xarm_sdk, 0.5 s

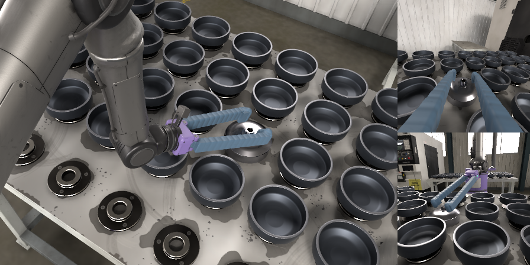R 945 -92 903, 83 -40 -38, -43 -90 0, 70. Camera 235 -275 1706, 57 29 -77, 52 -85 7
arm.set_servo_cartesian([945.2, -92.3, 903.1, 179.3, -67.6, -25.0])
arm.set_gripper_position(313)

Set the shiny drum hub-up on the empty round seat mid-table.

arm.set_servo_cartesian([916.3, -79.9, 971.9, 179.5, -54.4, -25.1])
